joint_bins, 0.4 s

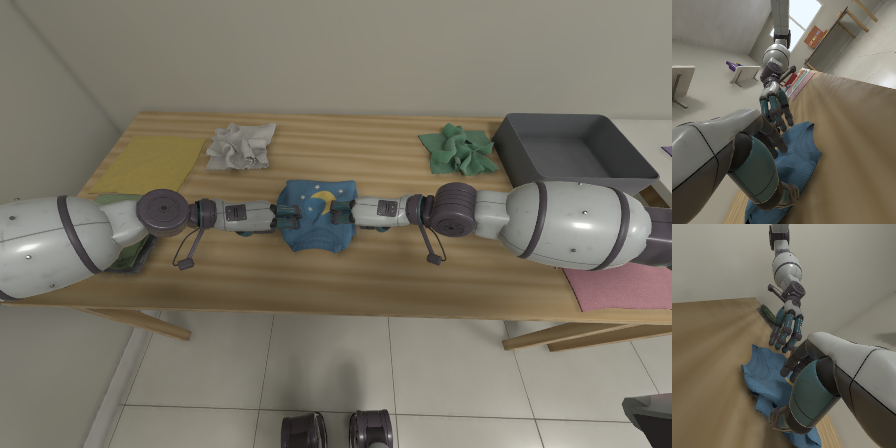R joints 80 65 -85 126 59 -12 -21, 558 -74 837, 42 34 -84, 10 91 41, 56, tips 21 20 153, 30 96 155, 6 96 154. L joints 86 67 -90 121 123 -17 -87, 560 106 835, 35 -40 -85, 5 91 -41, 56, tips 21 -20 153, 30 -96 154, 6 -96 154. Torso joints 443. Base. Head -5 57. Camera 203 -6 1385, 54 -4 -84, -8 -100 0

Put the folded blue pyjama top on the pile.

129 125 122 121 131 134 122 119 128 128 128 128 128 128 128 128 128 119 125 134 122 132 127 119 119 128 128 128 128 128 128 128 128 128 128 128 128 128 128 128
